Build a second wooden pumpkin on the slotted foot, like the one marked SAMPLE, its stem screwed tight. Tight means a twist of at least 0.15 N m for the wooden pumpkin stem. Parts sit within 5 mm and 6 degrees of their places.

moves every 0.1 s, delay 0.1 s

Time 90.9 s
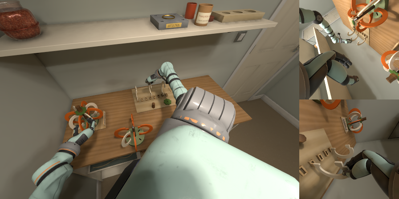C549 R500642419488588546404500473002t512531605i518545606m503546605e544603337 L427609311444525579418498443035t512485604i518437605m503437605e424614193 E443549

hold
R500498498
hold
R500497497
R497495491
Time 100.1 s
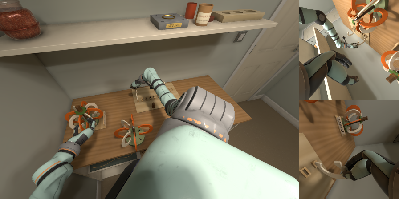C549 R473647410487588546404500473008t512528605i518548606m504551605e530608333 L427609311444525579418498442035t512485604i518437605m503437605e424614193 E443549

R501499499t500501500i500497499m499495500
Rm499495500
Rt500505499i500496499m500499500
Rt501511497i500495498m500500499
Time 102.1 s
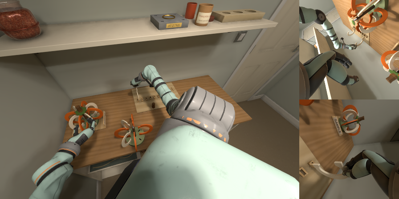C549 R474641408489588547403500477001t512531605i518544606m503546605e533608333 L427609311444525579418498443035t512485604i518437605m503437605e424614193 E443549

R507492458501517502500e512525457
R508492450502521502500e509526446
R509494444502524502500t503513496e503525438
R509496442502525502500e505519438
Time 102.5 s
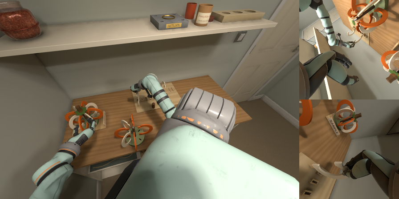C549 R476639392499587550400498501001t512531605i518544606m503546605e538619314 L427609311444525579418498443035t512485604i518437605m503437605e424614193 E443549

R508497443502525501500e513510445
R506498443502524501500e517503451
R505500442502522501500e516499454
R504502444502518501500e517497460
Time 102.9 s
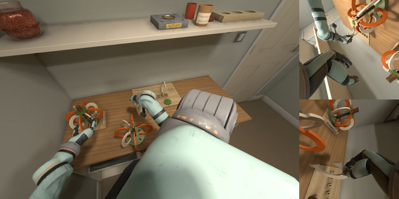C549 R481638365518585550409495541002t512531605i518544606m503546605e543624289 L427609311444525579418498443035t512485604i518437605m503437605e424614194 E443549

R503502448502514500500e518495469
R503504456501509500500e518494480
R502506465500505500500e517494489
R501508477499503500500e513496497
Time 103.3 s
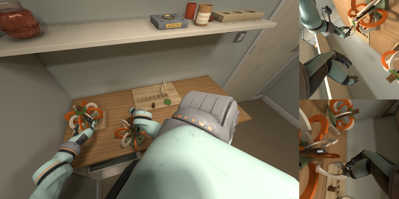C549 R483639344526584548418492557002t512531605i518544606m503546605e551622276 L427609311444525579418498443035t512485604i518437605m503437605e424614194 E443549

R500508487e508497500
R500505494e504498500
Re501499501
hold
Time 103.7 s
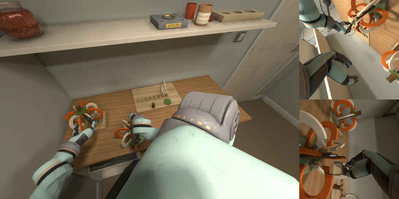C549 R483642339527584547419493559002t512531605i518544606m503546605e555621274 L427609311444525579418498443035t512485604i518437605m503437605e424614194 E443549

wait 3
R500498500
R500499501
R500499500501501500500
hold
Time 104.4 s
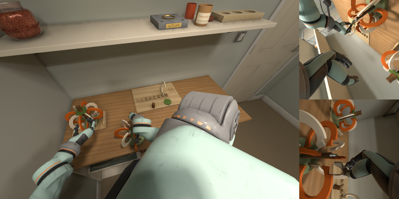C549 R483642339527584547419493559002t512531605i518544606m503546605e555621275 L427609311444525579418498443035t512485604i518437605m503437605e424614194 E443549

R500498499500500500500
R500499499
R500501499e502500504
R500502499501501500500e503500507
R500503500e503500508
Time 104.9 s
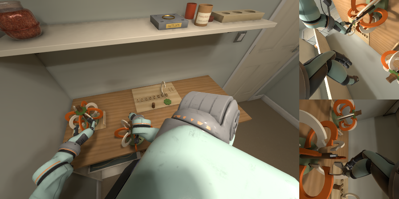C549 R483643339527584547420492559002t512531605i518544606m503546605e556621275 L427609311444525579418498443035t512485604i518437605m503437605e424614194 E443549

R500504500e504499508
R500504499e504498508
R500502499e504499508
R501501500e502499506
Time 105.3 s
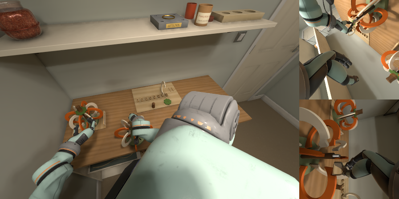C549 R483645339527584548420492560002t512531605i518544606m503546605e557620279 L427609311444525579418498443035t512485604i518437605m503437605e424614194 E443549

Re500500502
R500498499t504514495m501495497
hold
hold
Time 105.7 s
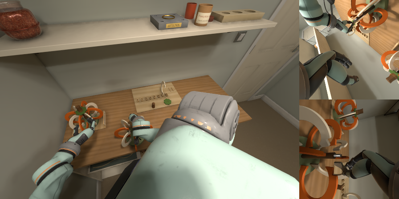C549 R483645339527584548420492560002t512531605i518544606m503546605e558620280 L427609311444525579418498443035t512485604i518437605m503437605e424614194 E443549

hold
R500502499e502499504
R500506499e503498508
R500506500e503499506
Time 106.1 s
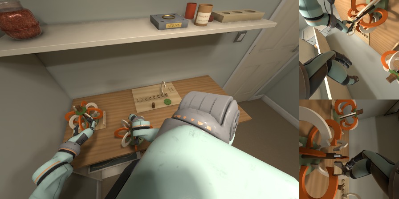C549 R483646339527584547420492560001t513531605i518544606m504546605e558620281 L427609311444525579418498443035t512485604i518437605m503437605e424614194 E443549

R500505500e501499502
Re500500501
hold
R500499499
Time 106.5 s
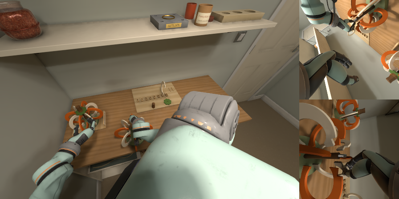C549 R483649339527584548420492560001t513531605i518544606m504546605e559620282 L427609311444525579418498443035t512485604i518437605m503437605e424614194 E443549

hold
Rt502511497i499492497m500497499
Rt501504499i500497499m500499500
R500500500t500499500i500501500m500501500
Rt500499500m500501500
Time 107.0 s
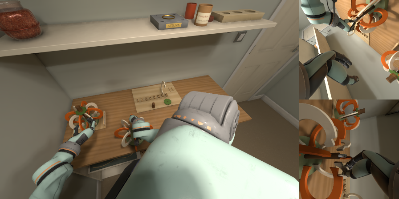C549 R483649339527584548420492560002t512531605i519545606m504547605e559620282 L427609311444525579418498443035t512485604i518437605m503437605e424614194 E443549

R500499499t500498500i500502500m500502500
R500497499t501498500i500503500m500503500
R500496500500501500500t501495500i500508500m500506500
R500494499499503501500t500491499i500514500m500511500e495501499
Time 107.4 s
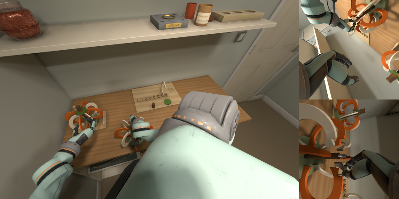C549 R483648339527584547420492560007t513528605i519547606m504549605e559620282 L427609311444525579418498443035t512485604i518437605m503437605e424614194 E443549

R500491499498506502500i499511499e492502499
R500488501496511503500t500495499i499506499m500505500e487505498
R501487504495515504500e482506498
R502487507495519506500e479507499
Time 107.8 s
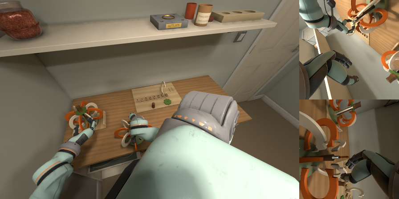C549 R483645339530587540429492570025t513520604i518558605m504558605e556621282 L427609311444525579418498442035t512485604i518437605m503437605e424614194 E443549

R503488509495521507500e477507501
R502489510495522507500e475507503
R501489511495523508500e474505505
R501490513496523509500e475504507
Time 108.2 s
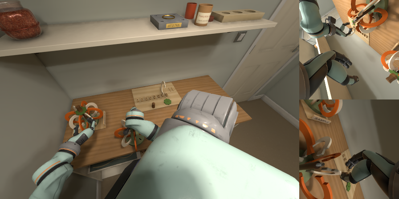C549 R484641342530592524452493587025t513520604i518558605m504558605e546624282 L427609311444525579418498442035t512485604i518437605m503437605e424614194 E443549

R502491515496523509500e476503508
R504491518497522509500e479502511
R506491522499522509500e483501514
R511491526499523509500e487501517
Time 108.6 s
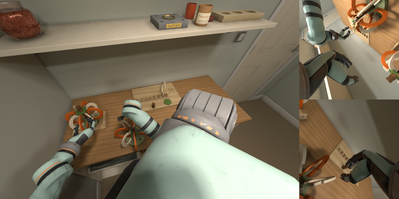C549 R485638350521598507491495599025t513520604i518558605m504558605e536626285 L427609311444525579418498442035t512485604i518437605m503437605e424614194 E443549

R516490530500523510500e489500519
R520490534501522510500e489499517
R524489537502522510500e487498517
R527489540503523509500e488497519
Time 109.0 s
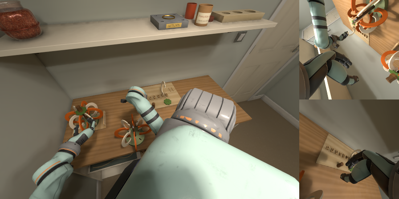C549 R492634364507600501527497596025t513520604i518558605m504558605e530625293 L427609311444525579418498443035t512485604i518437605m503437605e424614194 E443549

R530490542503522509500e491496523
R532490544504522509500e494494527
R534491545505522508500e497493529
R535494545506522508500e501491530
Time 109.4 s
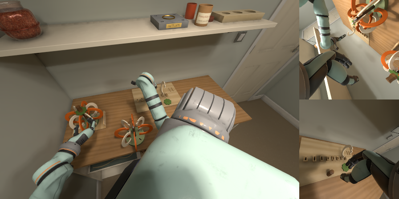C549 R504631384493600505558500581025t513520604i518558605m504558605e525623303 L427609311444525579418498443035t512485604i518437605m503437605e424614194 E443549

R535496545507522507500e501490529
R535499545507522507500
R533503544508522507500
R531507542508521505500
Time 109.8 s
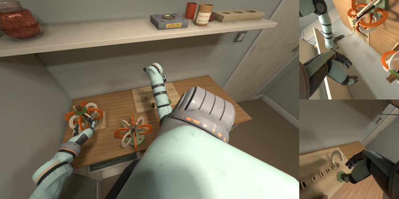C549 R519631405484597517582503557025t513520604i518558605m504558605e524619316 L427609311444525579418498443035t512485604i518437605m503437605e424614194 E443549

R528511537508519504500
R521514530507516503500e510489519
R515514523506512502500e509490515
R509512514505507501500
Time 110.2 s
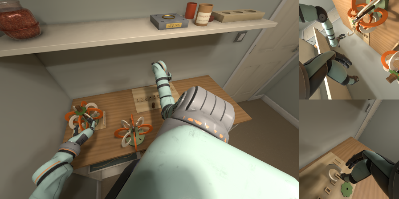C549 R529637421484594530594505532025t513520604i518558605m504558605e526613327 L427609311444525579418498443035t512485604i518437605m503437605e424614193 E443549

R504508507503504500500
R502503502
R501500500501500500500
R500499499
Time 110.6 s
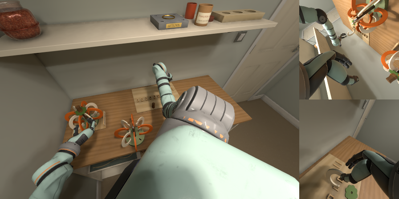C549 R531641425485593534596505527025t513520604i518558605m504558605e527611330 L427609311444525579418498443035t512485604i518437605m503437605e424614193 E443549

hold
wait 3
R500497498
hold
hold
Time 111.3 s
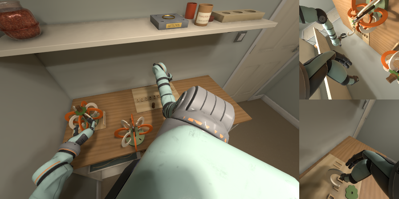C549 R531641425485593534596505527025t513520604i518558605m504558605e527611330 L427609311444525579418498443035t512485604i518437605m503437605e424614193 E443549

hold
R499503500t500505500i500495500m499495500
R498508502
R498511504500501500500i500495500m500495500
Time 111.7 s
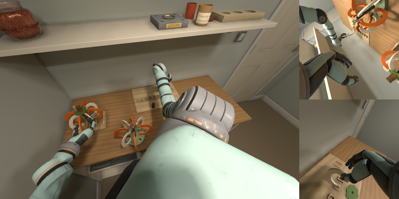C549 R530642425485593534596505527022t513522604i518556605m503556605e527611330 L427609311444525579418498443035t512485604i518437605m503437605e424614194 E443549

R498511504t500504500i500495500m500495500
R499508502i500495500m500495500
R499505501t500503500i500495500m500495500
Rt500504500i500495500m500495500
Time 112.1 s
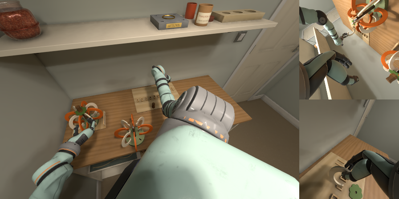C549 R530647427486593534596505526011t513527604i518550605m503550605e527609332 L427609311444525579418498443035t512485604i518437605m503437605e424614193 E443549

Ri500495500m500495500
Rt500504500i500494500m500495500
Rt500504500i500495500m500495500
Rt500503499i500498499m500499499
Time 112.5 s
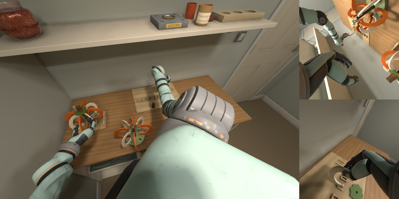C549 R529648427486593534596505527004t513529605i518545606m503545606e527609332 L427609311444525579418498443035t512485604i518437605m503437605e424614194 E443549

Rt500508497i500496497m500499498
Rt501512495i499494496m501498497
Rt501511496
R501495499t501511496i499493497m500495498
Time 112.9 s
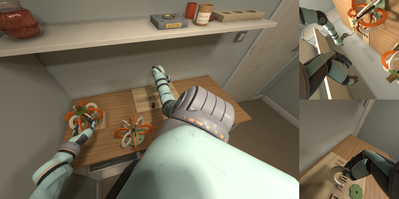C549 R529648427486593534596505527002t513531604i518545605m504545605e527609332 L427609311444525579418498442035t512485604i518437605m503437605e424614193 E443549

R501491499t501510497
R500487499m500495499
R500485499
R500486499
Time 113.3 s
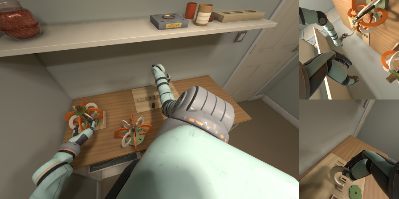C549 R530644428485593534596505527002t513530604i517545605m503545605e527609332 L427609311444525579418498443035t512485604i518437605m503437605e424614193 E443549

R500489499
R501493499
hold
hold
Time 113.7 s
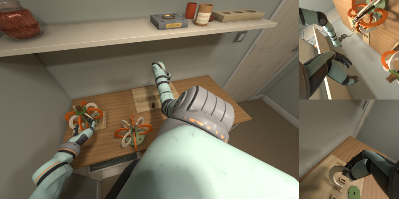C549 R530641428485593534596505527002t513531604i517545605m504544605e526609333 L427609311444525579418498442035t512485604i518437605m503437605e424614193 E443549

hold
R500498495500496500500
R499497492501491500500
R498496488501486500500e517510486
R498496484500482499500e522511482
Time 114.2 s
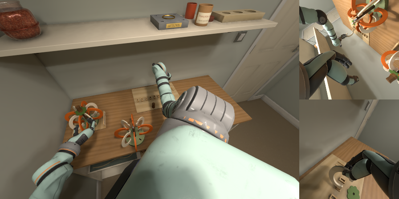C549 R529641426483593533594505533001t513531604i517545605m504544605e528610330 L427609311444525579418498443035t512485604i518437605m503437605e424614193 E443549

R497496480500478500500e526512478
R497495477501476500500e529511476
R497495474501475500500e531508475
R496495473500474500500e533505476
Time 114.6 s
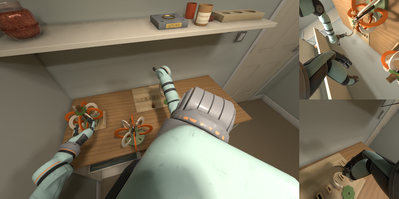C549 R528640418475593527579504561001t513531604i517545605m504544605e539616321 L427609311444525579418498443035t512485604i518437605m503437605e424614193 E443549

R496495472500474500500
R496496471500474501500
R496495471500474501500
R497495470500474501500
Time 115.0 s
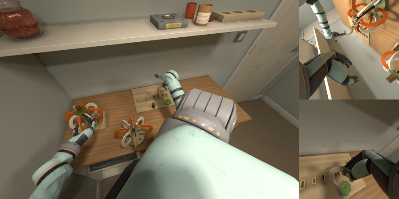C549 R526638406467593516550503587001t513531604i517545605m504544605e553617311 L427609311444525579418498443035t512485604i518437605m503437605e424614194 E443549

R496495469500474501500
R496494469500474501500
R495494469500474501500
R495495468500474501500
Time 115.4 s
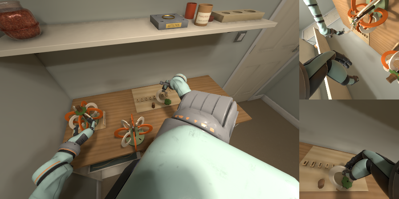C549 R524637393463593503513502599001t513531604i517545605m504544605e567613302 L427609311444525579418498443035t512485604i518437605m503437605e424614194 E443549

R495494467500474501500
R495493466500473501500
R495493466500474501500
R495493466500474501500
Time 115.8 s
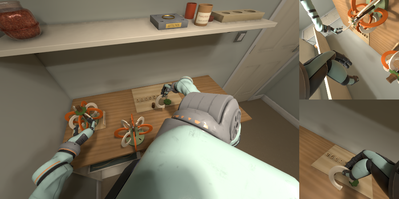C549 R522635378464593489474501596001t513531604i517545605m504544605e579606297 L427609311444525579418498443035t512485604i518437605m503437605e424614194 E443549

R494493465500474501500
R494493465500474501500e514486496
R494493465499474501500e511488498
R495493465499474501500e510488500
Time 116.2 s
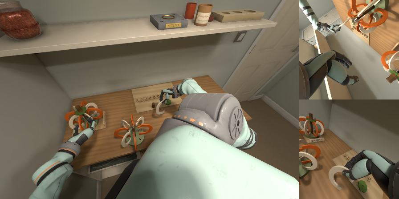C549 R520632362471593477439500579001t513531604i517545605m504544605e587599294 L427609311444525579418498443035t512485604i518437605m503437605e424614194 E443549

R495493466499474501500
R495494467499474501500
R495493467500473501500
R495494468500474501500
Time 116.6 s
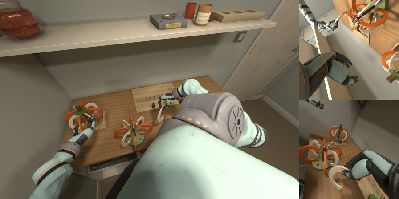C549 R518630347481593467413499549001t513531604i517545605m504544605e591594294 L427609311444525579418498443035t512485604i518437605m503437605e424614194 E443549

R493495470499474500500e502493512
R492496472499474500500
R491497474499474501500t499510497
R489498475499474501500
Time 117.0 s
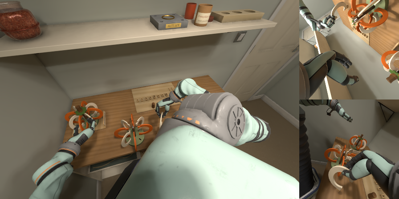C549 R516628334494593463401499512001t513531604i517545605m504544605e592591298 L427609311444525579418498442035t512485604i518437605m503437605e424614194 E443549

R487500478499474500500
R484502481499474500500e486503531
R480504485499475500500
R477505488499475501500
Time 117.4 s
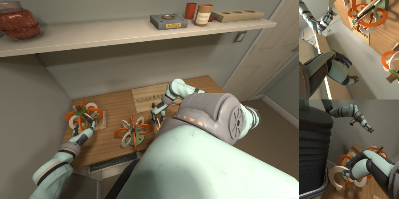C549 R511629324509592462404498472001t513531604i517545605m504544606e589590309 L427609311444525579418498442035t512485604i518437605m503437605e424614194 E443549

R474507491500475501500
R472510493500475500500
R471511496500476500500e457514532
R471512498500478501500
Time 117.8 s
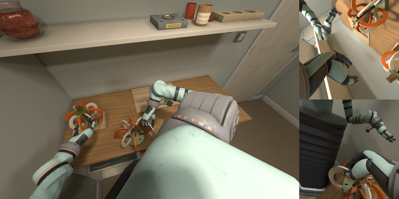C549 R500633319523592468422497438001t513531604i517545605m504544606e575593326 L427609311444525579418498442035t512485604i518437605m503437605e424614194 E443549

R474512498500481501500
R479510499500485500500
R486509499500490500500
R492508499500494501500
